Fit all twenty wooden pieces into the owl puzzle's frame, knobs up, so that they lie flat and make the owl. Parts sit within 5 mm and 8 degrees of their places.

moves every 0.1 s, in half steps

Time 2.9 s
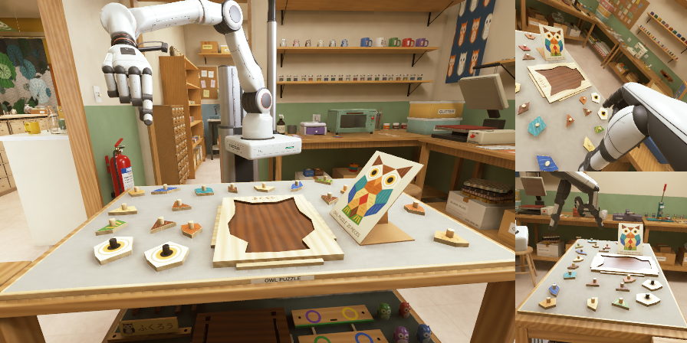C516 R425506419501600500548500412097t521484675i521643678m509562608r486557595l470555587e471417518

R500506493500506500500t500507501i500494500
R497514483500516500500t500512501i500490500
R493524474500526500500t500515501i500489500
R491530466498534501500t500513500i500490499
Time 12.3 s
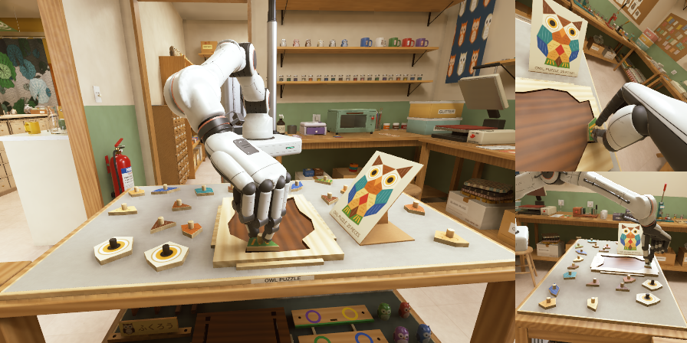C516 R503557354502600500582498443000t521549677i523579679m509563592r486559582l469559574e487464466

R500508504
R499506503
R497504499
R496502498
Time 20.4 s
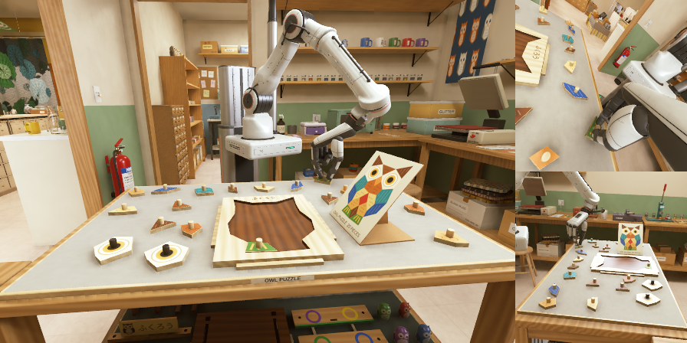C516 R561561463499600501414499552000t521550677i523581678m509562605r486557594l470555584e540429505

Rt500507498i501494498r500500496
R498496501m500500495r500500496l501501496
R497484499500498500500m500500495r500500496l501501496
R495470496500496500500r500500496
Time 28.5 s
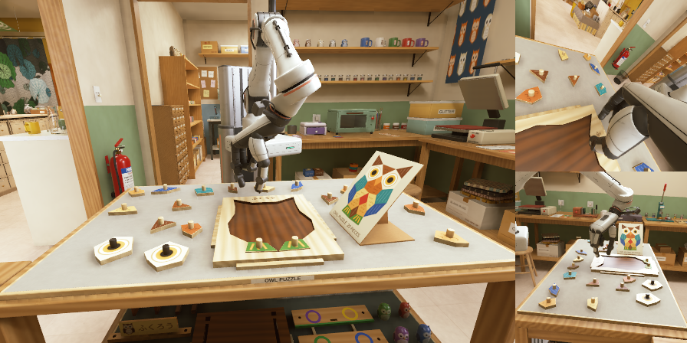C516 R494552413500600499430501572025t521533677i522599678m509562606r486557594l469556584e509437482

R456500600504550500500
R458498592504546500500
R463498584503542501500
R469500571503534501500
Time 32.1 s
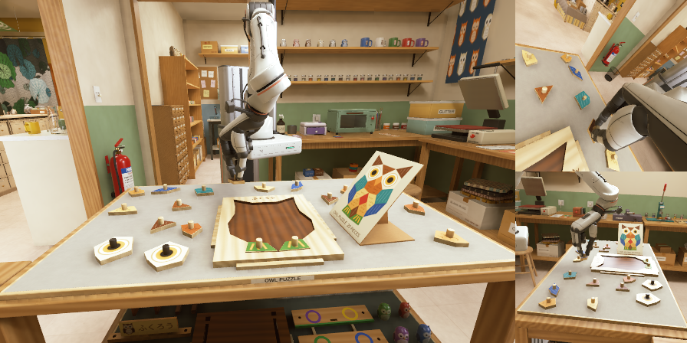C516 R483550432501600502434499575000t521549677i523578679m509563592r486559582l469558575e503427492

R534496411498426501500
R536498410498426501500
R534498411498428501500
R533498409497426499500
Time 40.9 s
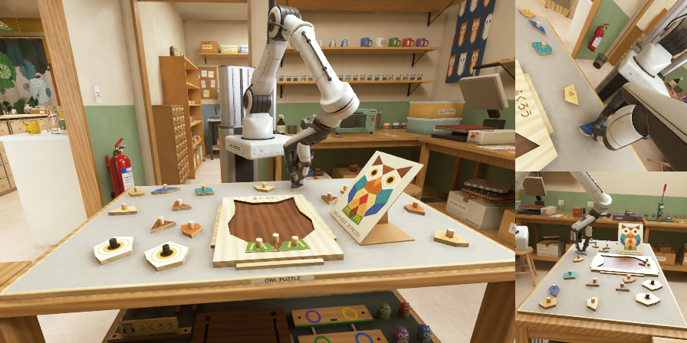C516 R534561450500600502444498583000t521549677i523580679m509562605r486557593l469555584e525430494

Rl502501496
R498496501t500508498i501493498m500500495r500500496
R498484501500498500500m500500496r500500496l501501496
R496470498500494500500m500500496r500500496
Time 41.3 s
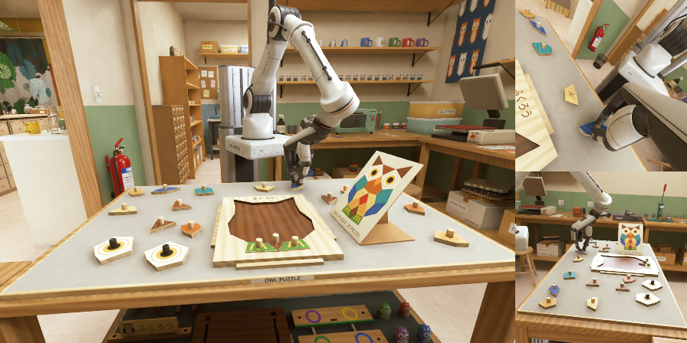C516 R534560450500600502443498582000t521550677i523580678m509562599r486557588l470556580e525430494

R489456483500486500500t501507498m500500496r500501496l500501497
R479450466500478500500m500500496r500501496l500501497
R465460439500472500500m500500496l500501497
R454474418500468500500m500501497r500501497
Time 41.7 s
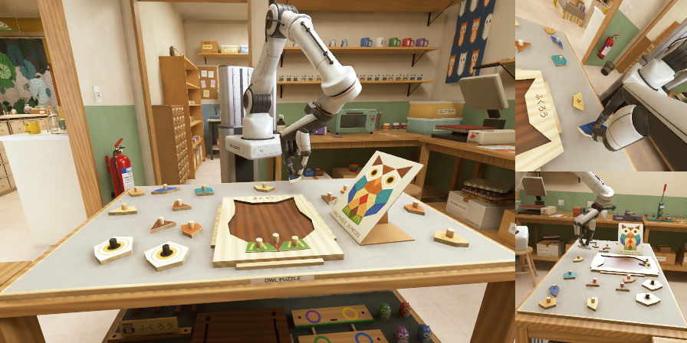C516 R530551442501600502431499573000t521550677i523580678m509562594r486558583l470558575e522427496

R448490408498466501500
R447496406498466501500r499502499
R446500404498466501500
R445500403497464502500
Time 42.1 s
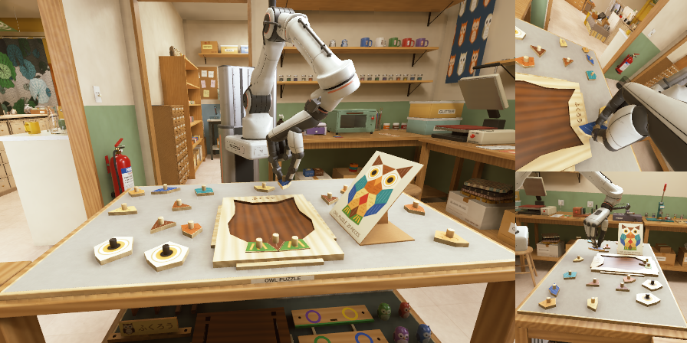C516 R519550422501600503415499553000t521550677i523580678m509563592r486559582l469558574e520432489

R446500404497464502500
R447500406497464502500
R446500404497464502500
R446500404496464500500
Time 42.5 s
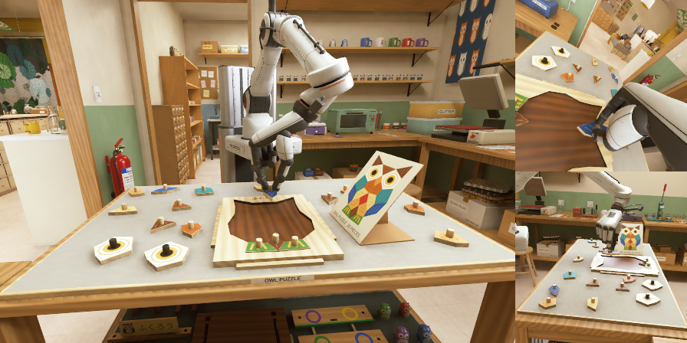C516 R509550403500600503405499532000t521550677i523580678m509563592r486560582l469558574e517439482

R446500404496464500500
R448500408496466500500
R452500415496468500500
R458500425496472500500
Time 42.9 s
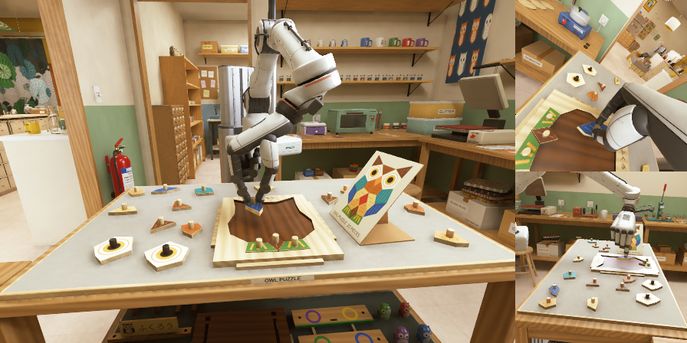C516 R498550383500600502400500507000t521550677i523580678m509563592r486560582l469558574e513445476

R466508441496476500500
R473516456497480502500
R485522476
R497522492497496499500
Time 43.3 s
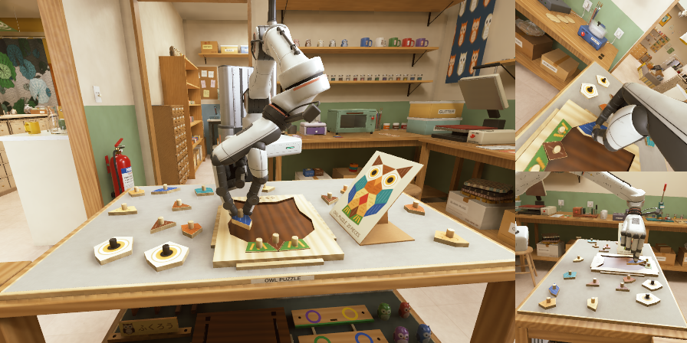C516 R491553371499600502400499491000t521550677i523580678m509563592r485560582l469558574e511451472

R501516502497498499500
hold
hold
hold
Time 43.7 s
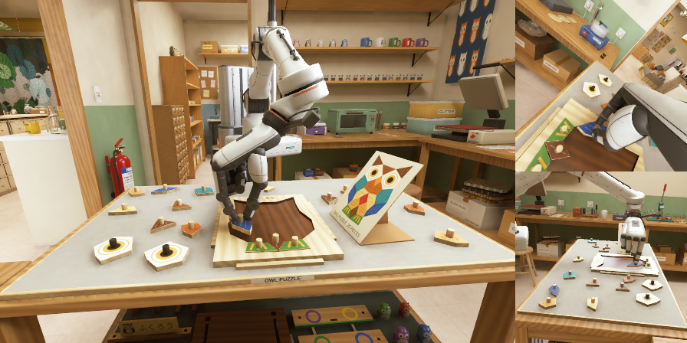C516 R491555371499600501401500490000t521550677i523580678m509563592r485560582l469558574e511451472

hold
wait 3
R497506499502498499500
R494512499502496499500
R496512500
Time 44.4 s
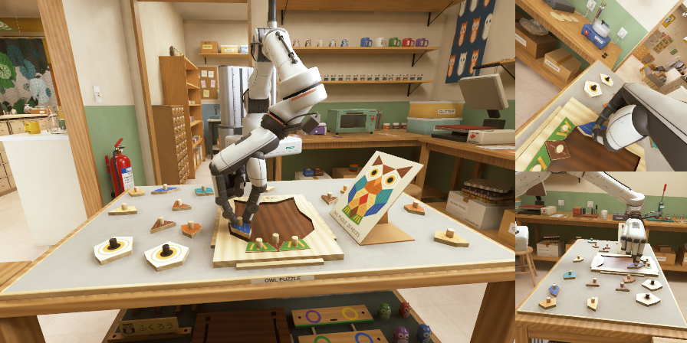C516 R491557370500600502401500488000t521550677i523580678m509563592r485560582l469558574e510452472

R499508503499498498500
R499508503
R499508503
R498506501
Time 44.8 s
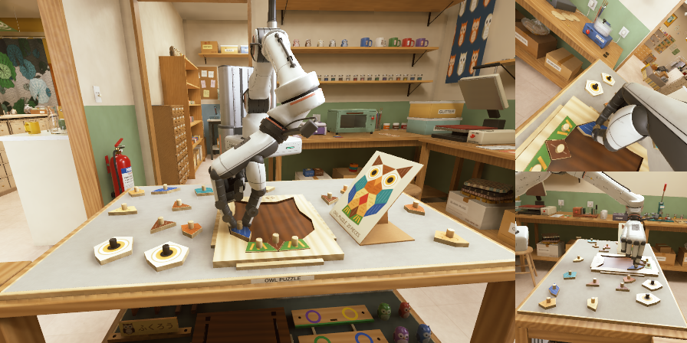C516 R491559370501600502401501488000t521550677i523580678m509563592r485560582l469558574e510452472

R498506501
R497504499
hold
R498500501
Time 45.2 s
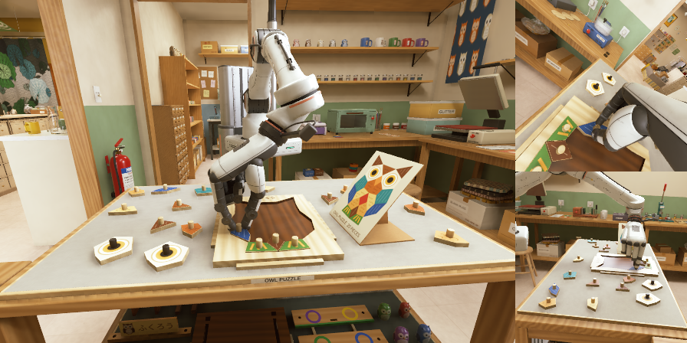C516 R490560370501600502401501488000t521550677i523580678m509563592r485560582l469558574e510453471

hold
hold
R499498503
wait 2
R499500503t500504499i500496499
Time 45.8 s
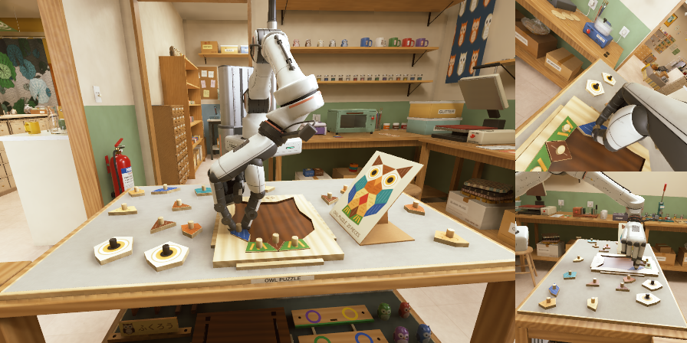C516 R490560370501600502401501488000t521550677i523580678m509563592r485560582l469558574e510453471

Rt499500500i500500501
Rt500499500i500501500
Rt500498500i500502500
Rt500498500i499503499
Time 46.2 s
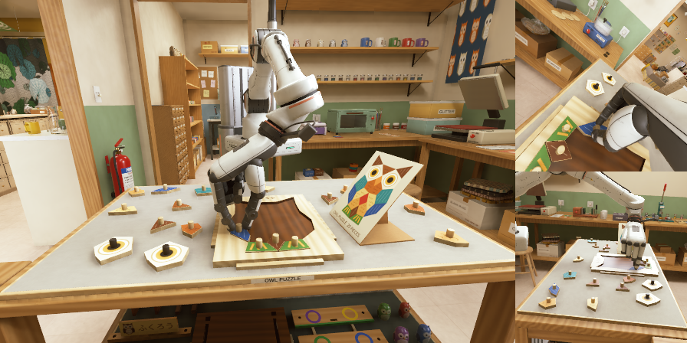C516 R490560370500600502401501488002t521548677i523581679m509563592r485560582l469558574e510453471

R501496502t500498500i499504500
R499482503t500493500i498512500m500498504r500498503l500498503
R496466505t501488500i499515500m500498506r501496505l501497504
R480458522500502500500t500488500i499514500m500500504r500498509l501498507
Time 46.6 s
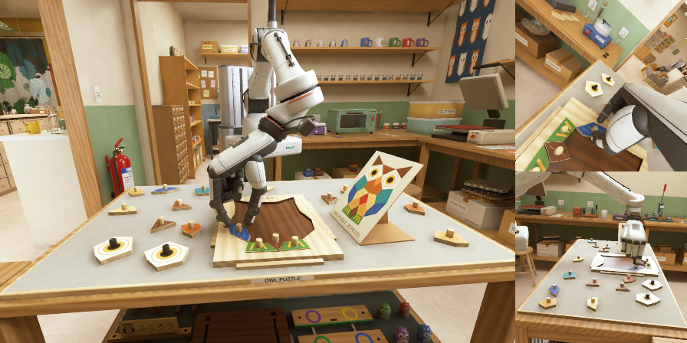C516 R490557370500600502401501488014t521541677i521592678m509562596r486557585l469556577e509451472

R464460541t500493500m500500503
R445472562500504500500m499500503r500501505l500501504
R432488580r500500503l500500503
R424498587500506500500m500500503r500500502
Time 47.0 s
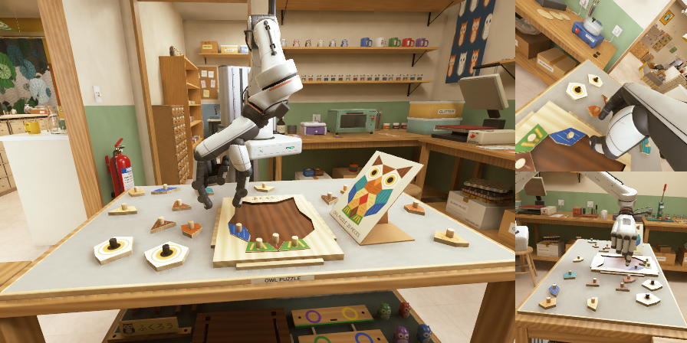C516 R481552380501600501401501490025t521534677i521600679m509562599r486557592l469556583e504438480

R423496588m500500503
R423496588501504502500m500500503
R424498587501506502500m500500503
R424498587501506502500m500500503
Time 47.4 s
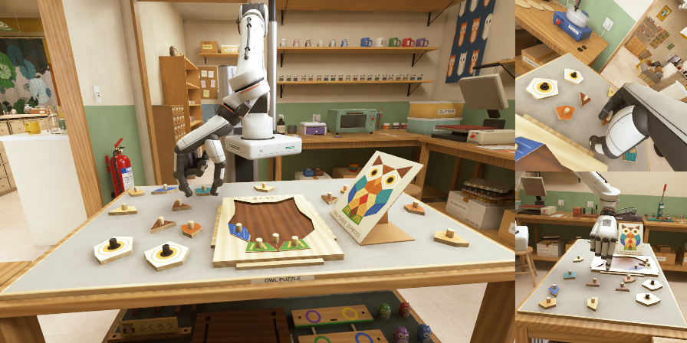C516 R462552401501600500400501493025t521534677i521600679m509561603r486557593l469555584e497427491

R424498587501506502500
R424496587
R423498588501504502500m500501501
R423498585501506502500
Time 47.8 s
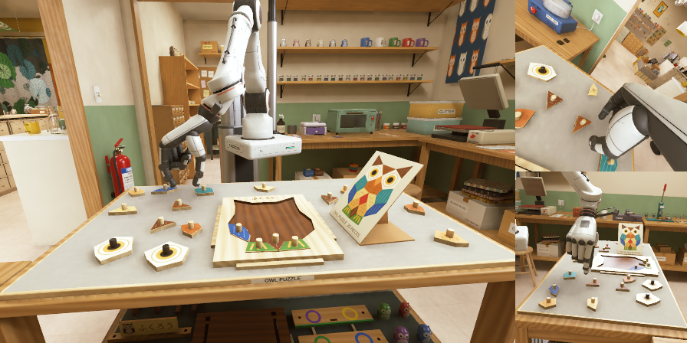C516 R445552420501600500400501496025t521534677i521600679m509561605r486557593l469555584e491420502

R425498584501506502500
R431496578500504504500
R438498571500504504500
R446498561501504502500
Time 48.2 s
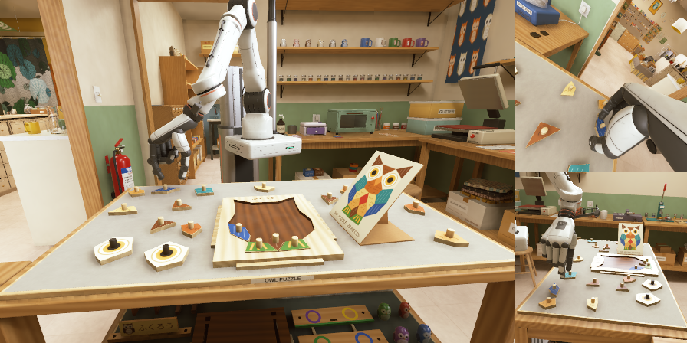C516 R430552436500600500400500499026t521534677i521600679m509562605r486557593l469555584e487416511

R456500551
R470504535501502502500
R483508522
R493506511
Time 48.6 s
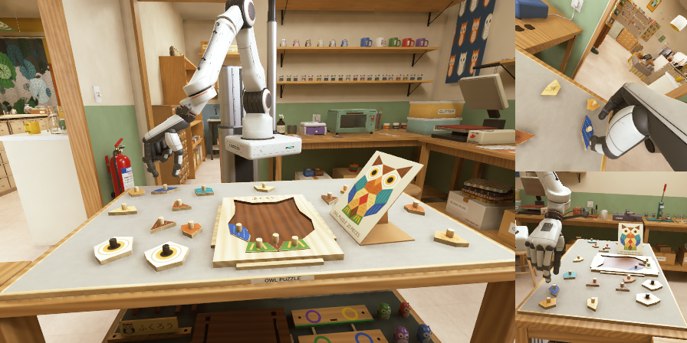C516 R423553444500600500400500501026t521534677i521600679m509562605r486557593l469555584e485415515

R496502505501502502500
hold
hold
hold
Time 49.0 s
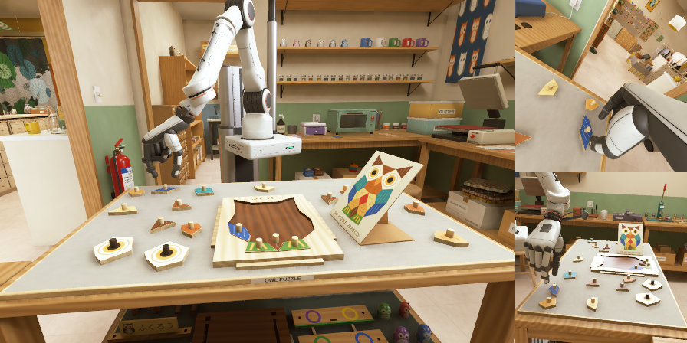C516 R422553445500600500400500502026t521534677i521600679m509562605r486557593l469555584e484415514

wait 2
R503498501
hold
R503500501
hold
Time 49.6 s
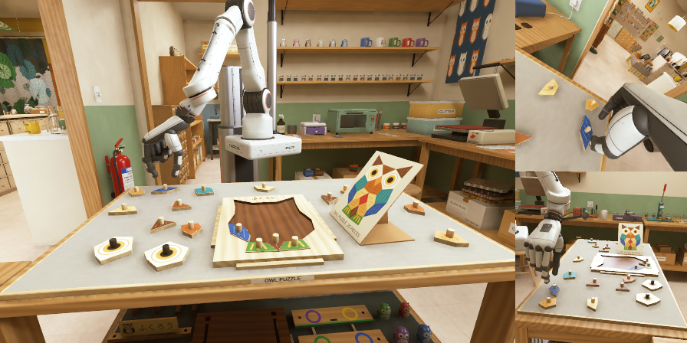C516 R422553445500600500400500502026t521534677i521600679m509562605r486557593l469555584e484415514

hold
R500498500
R501504497t500506500i500493500
R501514494
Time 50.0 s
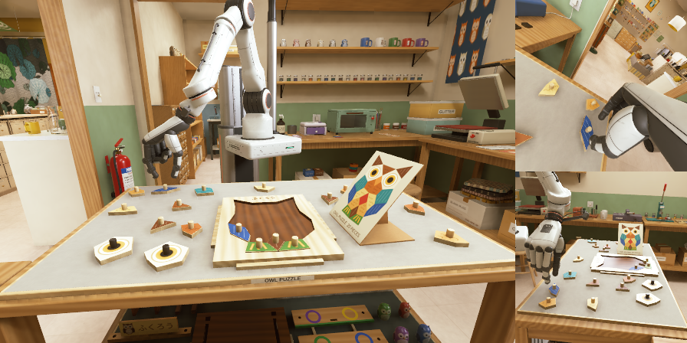C516 R422554445500600500400500502024t521535677i521599679m509562605r486557593l469555584e484415514

R500522493t500505500i500493500
R499526491t500505500i500492500
R499526491t500505500i501492500
R500522496499498503500t500505500i501492500
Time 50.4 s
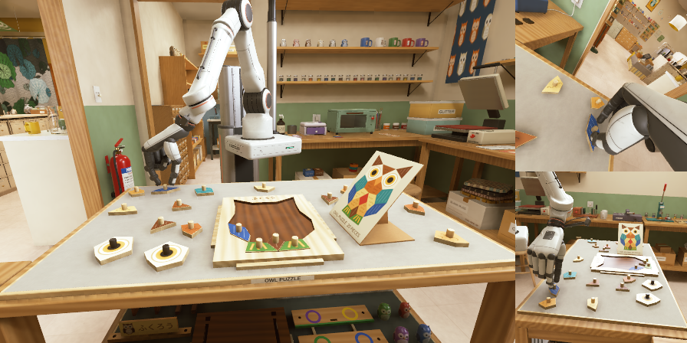C516 R422560442500600501400500502010t521543677i522587679m509562606r486557593l469555584e482418509

R502514499t500505500i501492500
R501506502t500505500i501493500
R501502502t500505500i501492500
Rt500505500i501492500
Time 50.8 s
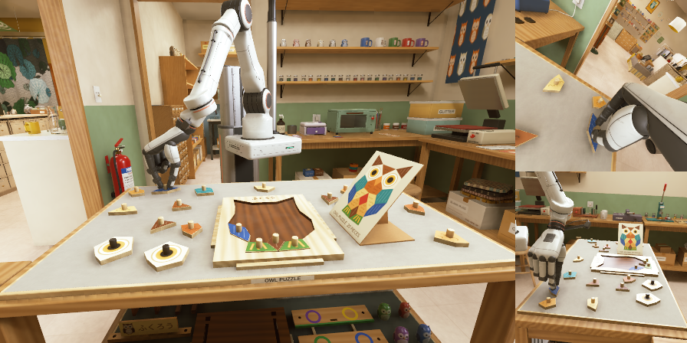C516 R422562442499600500400499501001t522548677i523580680m509562606r486557593l469555584e482419507

Rt500503499i501495498
Rt500506498i501492497m500500496r500501497l501501498
Rt501508497i501494497m500499495r500500496l501501496
Rt501509498i500497498r500500496
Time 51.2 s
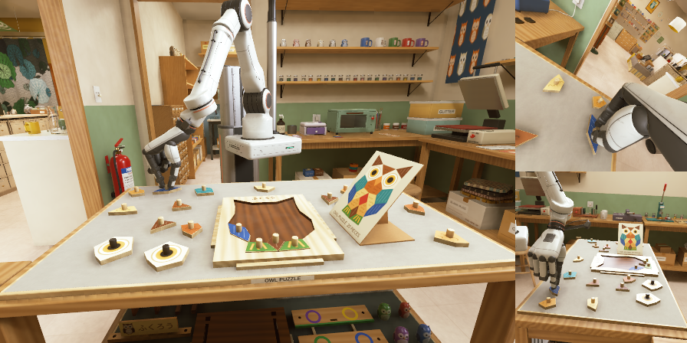C516 R422562442499600500400499501001t521546677i524575679m509561601r486557590l470556581e482419507

Ri500498498m500500495r500500496l501501496
Rm500500495r500500496l501501497
Rm500500496r500501496l500501497
R500490500t501507498i501493498m500500496r500501496l500501497
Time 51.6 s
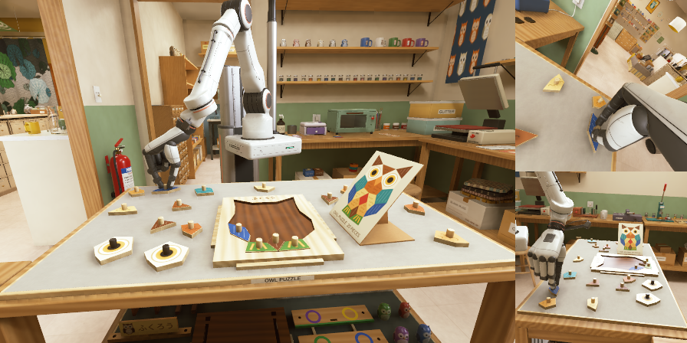C516 R422562443499600501400499501000t522549677i523579679m509561596r486558585l470558577e482419507

R502476499500498500500
R510462494500496500500m500501497r499501497l500501497
R526452484500492500500
R549454469500488500500i501493497m500501498r499502498
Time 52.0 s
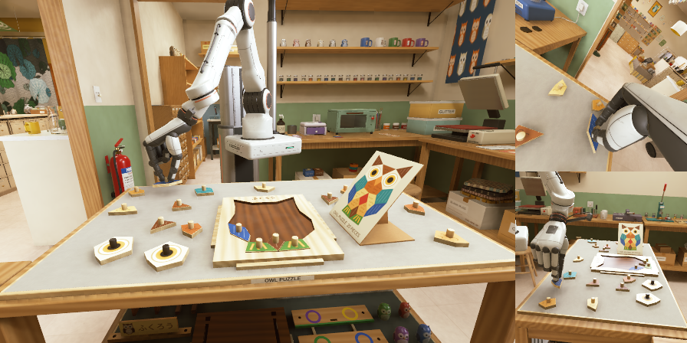C516 R426553440498600500400498497000t522549677i523578679m509563593r486559582l469559574e485416511

R570466454500486500500
R585480443500486500500
R590492440501484497500
R593500440501484497500
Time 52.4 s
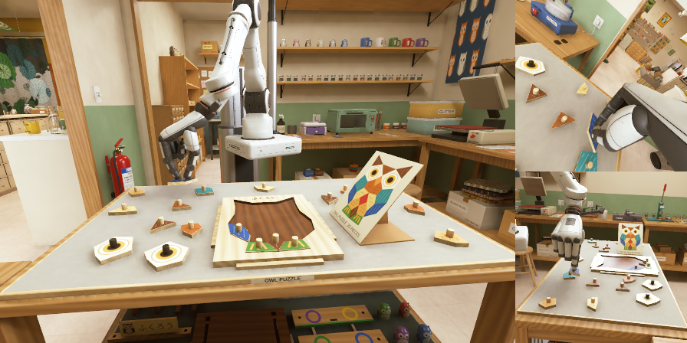C516 R444550428498600501401498486001t522549677i523578678m509563592r485560581l469559574e491415511

R593502440499484498500
R591500439499484498500
R590500440499484498500
R590500440499484498500
